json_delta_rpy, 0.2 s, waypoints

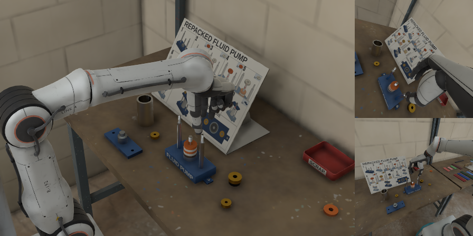R 528 107 189, 3 1 -100, 79 61 3, 53, tips 21 29 177, 33 103 178, 9 104 178, -14 57 94, -31 56 84. Base. Camera -153 -884 1104, 41 68 -60, 86 -52 0

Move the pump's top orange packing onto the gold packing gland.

{"arm": {"position": {"x": -17.2, "y": 32.3, "z": -25.5}, "rotation": {"roll": 0.4, "pitch": 0.4, "yaw": 0.8}, "thumb": {"thumb_x": 0.4, "thumb_y": -0.2, "thumb_z": 0.0}, "index": {"index_x": 0.0, "index_y": 0.1, "index_z": 0.0}, "middle": {"middle_x": 0.0, "middle_y": 0.1, "middle_z": 0.0}, "ring": {"ring_x": 0.0, "ring_y": -0.3, "ring_z": -0.6}, "little": {"little_x": 0.3, "little_y": 0.0, "little_z": 0.1}}, "base": {"forward": -0.2, "left": 0.1, "turn_left": 0.0}}
